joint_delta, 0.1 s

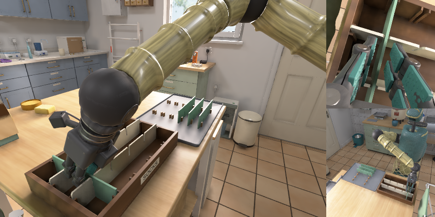R joints 121 5 66 102 85 64 92, 719 219 930, 50 4 -87, 10 -99 1, 24. Torso joints 511. Camera 401 371 1226, 50 -76 -41, -83 -56 3

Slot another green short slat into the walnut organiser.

R502501502500503502497500
